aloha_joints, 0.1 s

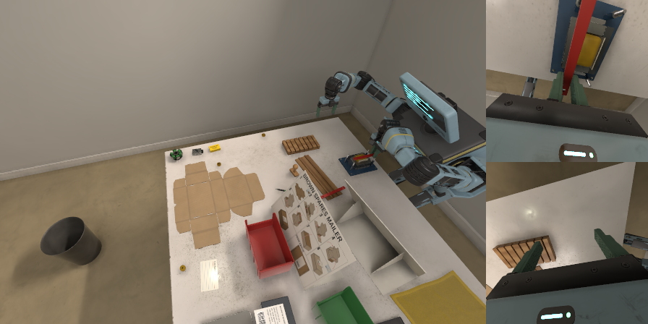R joints 151 66 -98 97 -78 104 -65, 501 -414 158, 0 0 -100, -99 -11 0, 100. L joints 146 4 -90 111 110 -84 111, 342 -57 110, -1 -1 -100, 9 -100 1, 15. Torso joints 263. Base. Camera 1188 733 1107, -7 -65 -75, -99 15 -3
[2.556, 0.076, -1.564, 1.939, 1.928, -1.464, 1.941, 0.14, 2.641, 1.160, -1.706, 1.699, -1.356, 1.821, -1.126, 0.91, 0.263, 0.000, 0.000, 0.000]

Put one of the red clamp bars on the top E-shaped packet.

[2.554, 0.083, -1.563, 1.947, 1.923, -1.457, 1.947, 0.00, 2.641, 1.159, -1.706, 1.699, -1.356, 1.821, -1.125, 0.91, 0.263, 0.000, 0.000, 0.000]
